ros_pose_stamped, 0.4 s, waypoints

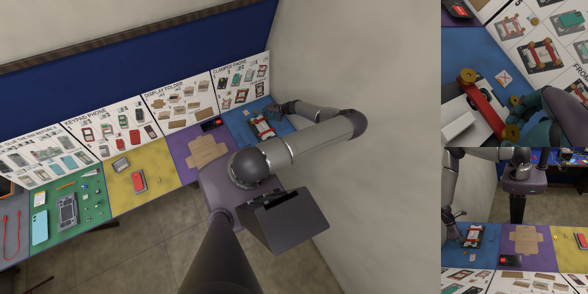R 392 -387 58, 4 1 -100, 91 41 4, 20, tips 16 30 124, 24 65 125, 6 65 125, -10 40 65, -21 39 59. Base. Camera -8 129 934, 33 -14 -93, -39 -92 0
pose: {position: {x: 0.3919, y: -0.3875, z: 0.0584}, orientation: {x: 0.543, y: 0.839, z: 0.012, w: 0.013}}
gripper: {position: 0.0199}
thumb: {thumb_x: 0.0159, thumb_y: 0.0302, thumb_z: 0.1239}
index: {index_x: 0.0236, index_y: 0.0650, index_z: 0.1246}
middle: {middle_x: 0.0064, middle_y: 0.0652, middle_z: 0.1250}
ring: {ring_x: -0.0099, ring_y: 0.0399, ring_z: 0.0647}
little: {little_x: -0.0211, little_y: 0.0390, little_z: 0.0587}
base: {forward: 0.0000, left: 0.0000, turn_left: 0.000}

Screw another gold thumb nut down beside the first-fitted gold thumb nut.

pose: {position: {x: 0.3921, y: -0.3884, z: 0.0595}, orientation: {x: 0.585, y: 0.811, z: 0.013, w: 0.013}}
gripper: {position: 0.0036}
thumb: {thumb_x: 0.0151, thumb_y: 0.0426, thumb_z: 0.1204}
index: {index_x: 0.0225, index_y: 0.0604, index_z: 0.1240}
middle: {middle_x: 0.0056, middle_y: 0.0585, middle_z: 0.1229}
ring: {ring_x: -0.0099, ring_y: 0.0400, ring_z: 0.0602}
little: {little_x: -0.0204, little_y: 0.0395, little_z: 0.0553}
base: {forward: -0.0001, left: 0.0000, turn_left: 0.000}
